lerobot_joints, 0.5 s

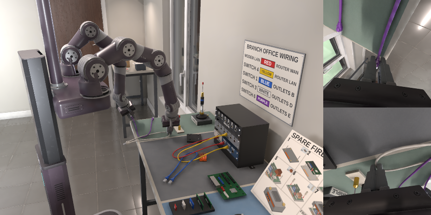R joints -1 65 36 65 -100 -23 36, 491 -93 30, 15 39 -91, -93 37 0, 4. L joints -11 43 76 67 40 -38 54, 394 214 33, 45 32 -83, -89 22 -40, 12. Torso joints 911. Base. Camera -237 -1248 735, 47 80 -38, 86 -51 -2
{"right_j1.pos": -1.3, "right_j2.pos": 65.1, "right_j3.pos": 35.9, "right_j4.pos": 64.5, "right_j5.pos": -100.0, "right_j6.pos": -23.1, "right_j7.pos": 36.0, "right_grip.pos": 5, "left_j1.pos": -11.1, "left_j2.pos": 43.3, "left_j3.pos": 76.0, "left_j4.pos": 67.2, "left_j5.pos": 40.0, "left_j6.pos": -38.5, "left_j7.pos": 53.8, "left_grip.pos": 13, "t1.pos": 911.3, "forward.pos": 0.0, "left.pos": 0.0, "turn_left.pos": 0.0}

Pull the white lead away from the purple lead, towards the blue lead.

{"right_j1.pos": 3.6, "right_j2.pos": 54.4, "right_j3.pos": 53.2, "right_j4.pos": 62.1, "right_j5.pos": -77.5, "right_j6.pos": -20.1, "right_j7.pos": 25.2, "right_grip.pos": 0, "left_j1.pos": -11.1, "left_j2.pos": 43.3, "left_j3.pos": 76.0, "left_j4.pos": 67.1, "left_j5.pos": 40.0, "left_j6.pos": -38.4, "left_j7.pos": 53.8, "left_grip.pos": 0, "t1.pos": 911.3, "forward.pos": -0.1, "left.pos": 0.2, "turn_left.pos": 0.0}
